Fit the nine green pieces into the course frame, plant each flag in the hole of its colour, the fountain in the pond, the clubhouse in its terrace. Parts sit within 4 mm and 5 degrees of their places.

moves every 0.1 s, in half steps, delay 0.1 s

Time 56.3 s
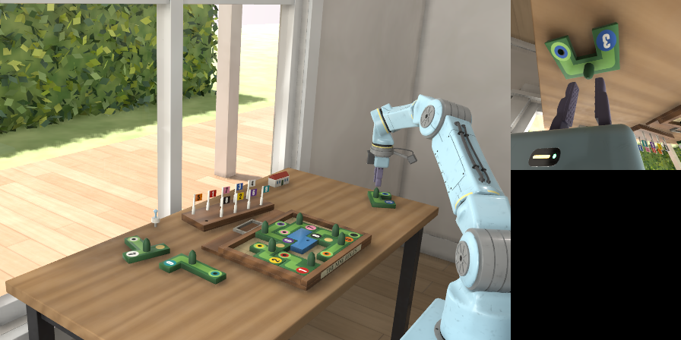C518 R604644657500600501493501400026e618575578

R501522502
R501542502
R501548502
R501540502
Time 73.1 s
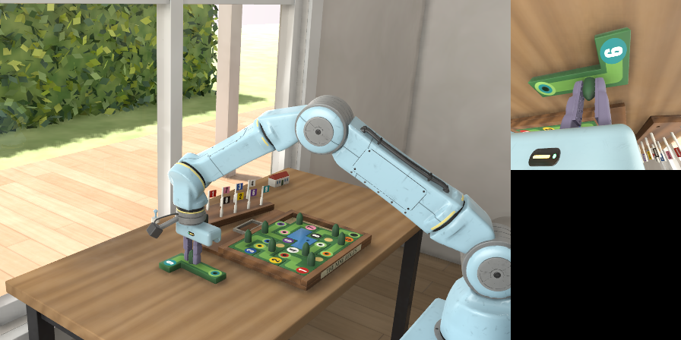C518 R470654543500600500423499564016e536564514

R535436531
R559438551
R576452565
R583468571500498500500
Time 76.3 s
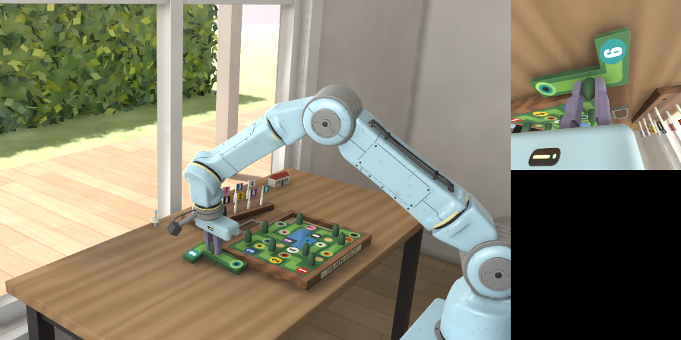C518 R482652553507598516425494566017e539559511

hold
R500496500
R500474500
R503446503
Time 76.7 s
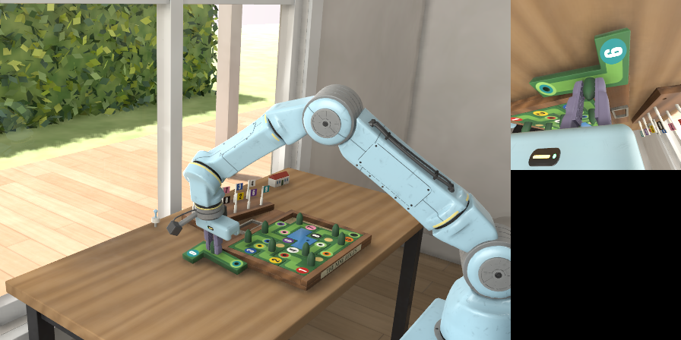C518 R482651553507598516425494566016e540559511

R518426516498500501500
R537420534496498502500
R562440554494498502500
R579466568494498502500
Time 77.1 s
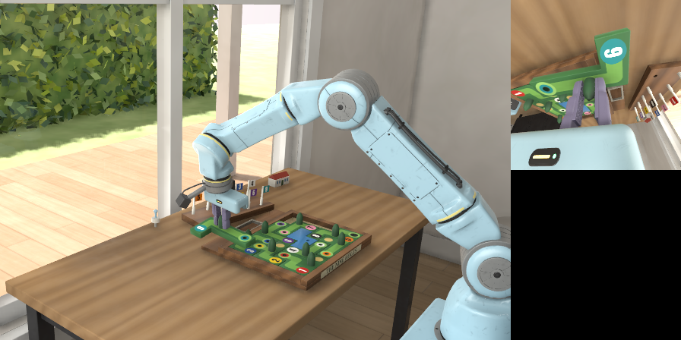C518 R488635558506599515424494565016e546551512

R587480576494498502500
R587482576493496503500
R587484576492496501500e556480550
R588486578492498501500
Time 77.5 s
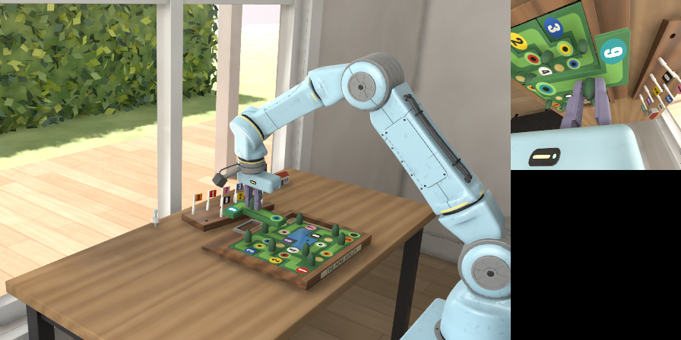C518 R507631574503599510423496564016e559543520

R590486577493498503500
R589488575494496502500
R587500576494496502500
R584516575492498501500
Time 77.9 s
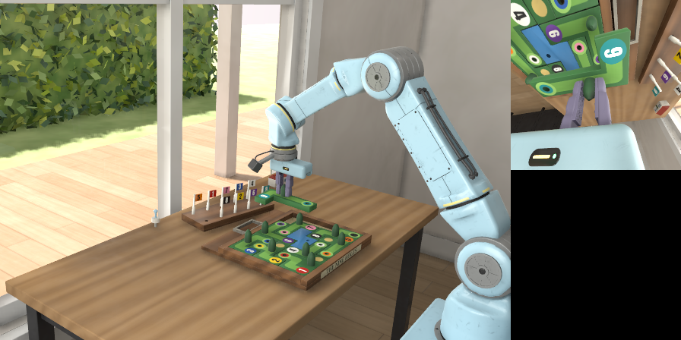C518 R527628591502600505421498562016e570541530

R573546564494498501500
R555570548496498502500
R532574528
R514562512
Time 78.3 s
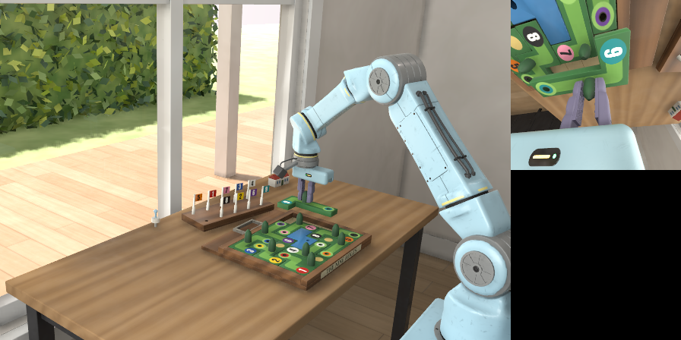C518 R541640604500600501421500561016e576545542

R503532501500500500500
hold
hold
R499500498
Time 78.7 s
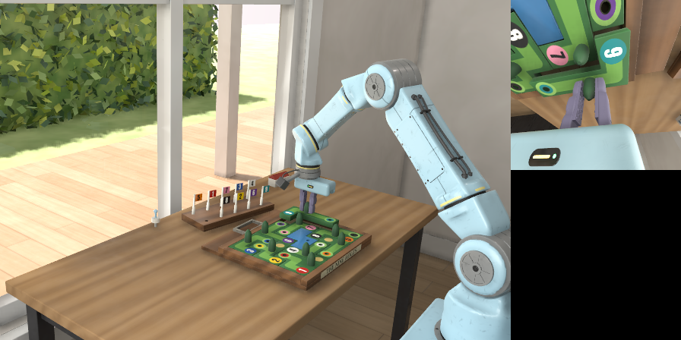C518 R542646604500600500421500561016e575548546

hold
R500504500
R499506498
R499508498
R500506500
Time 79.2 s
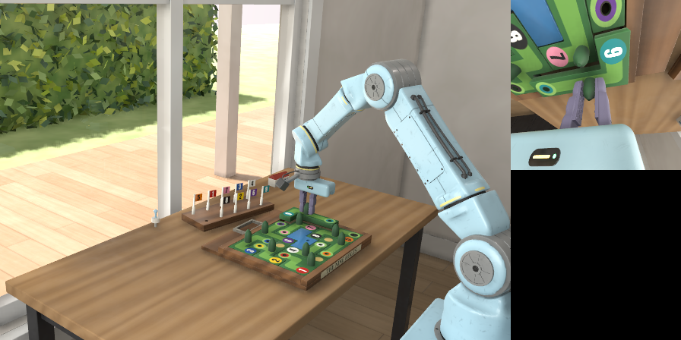C518 R542647604500600500421500561016e575548546

R500508500
R500508500
hold
hold
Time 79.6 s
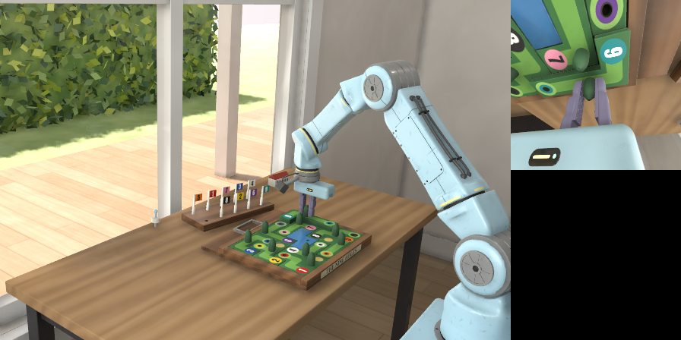C518 R542648604500600500421500561016e574549546

hold
hold
R500504500
R500510500
R500512500
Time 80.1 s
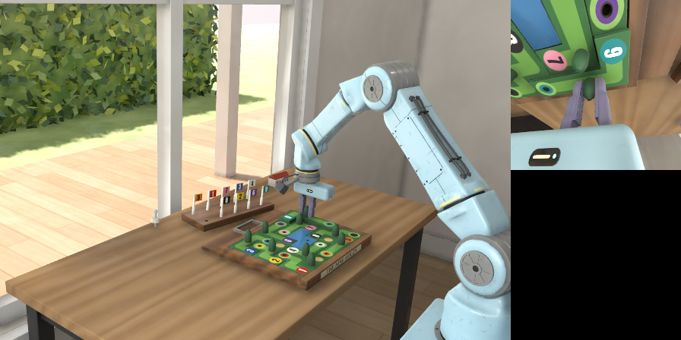C518 R542649604500600500421500561016e574549546

R500510500
R500506500
R500502500500500500510
hold
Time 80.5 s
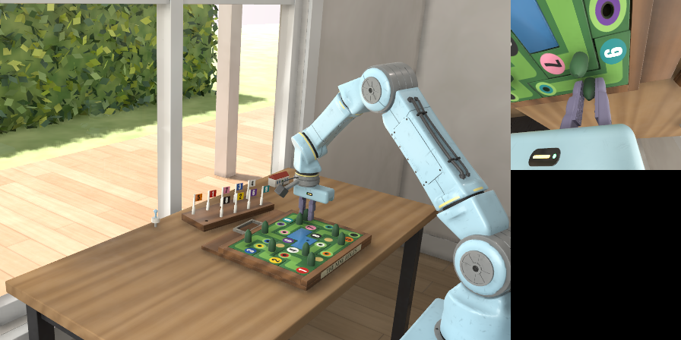C518 R542651604500600500421500561016e573550547

hold
hold
R498496501
R498478501
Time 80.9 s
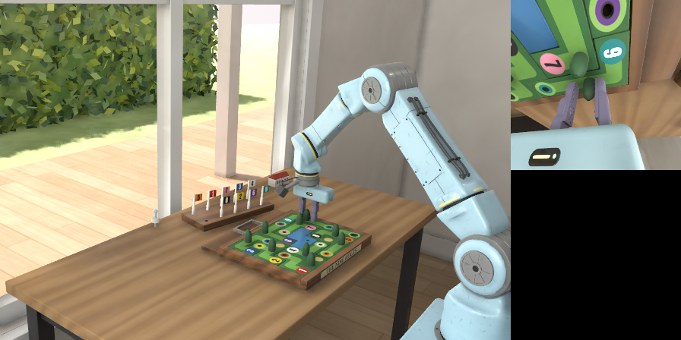C518 R542651604500600501421500561026e573550547

R498454505498502501500
R496434530492516508500
R496432561485532515500
R497460584477544523500
